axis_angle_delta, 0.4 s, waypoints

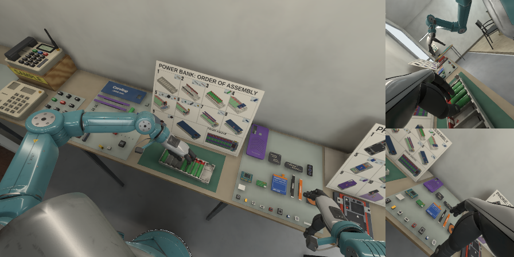R 400 -430 1006, 0 0 -100, 100 0 0, 96, tips 15 -12 123, 21 106 124, 4 106 125. L 469 -2 907, -1 -27 -96, 4 96 -27, 24, tips 15 -27 125, 20 -66 126, 4 -65 126. Base. Camera 202 -95 1620, 50 13 -86, 33 -94 5

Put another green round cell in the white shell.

right position: 0.0 0.0 0.0; thumb: 0.0 0.0 0.0
left position: 0.5 5.0 2.1; rotation: 0.09 0.02 1.00 25.5; gripper: 2.3; thumb: 0.0 -0.1 0.0; index: 0.1 0.1 0.0; middle: 0.0 0.0 0.0
base: 0.0 0.0 0.0
